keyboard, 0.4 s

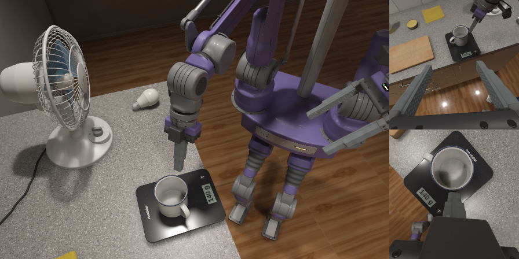R -45 671 423, -12 94 -31, -87 5 48, 0. L 243 459 370, -73 68 -9, -9 5 100, 80. Camera 797, 0 78 63, 100 1 0

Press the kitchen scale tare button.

R> d52 f34 w22 i3 q2 j1
